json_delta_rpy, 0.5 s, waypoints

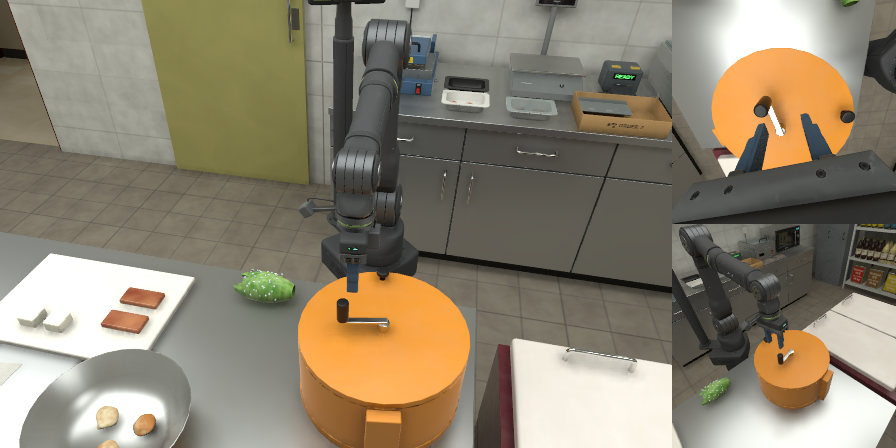R 331 -290 286, 4 -3 -100, -80 60 -5, 48. Camera 924 -699 951, -68 42 -60, 53 85 0

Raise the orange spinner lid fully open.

{"arm": {"position": {"x": -36.6, "y": 74.8, "z": -17.0}, "rotation": {"roll": -2.7, "pitch": 2.9, "yaw": 62.9}}}
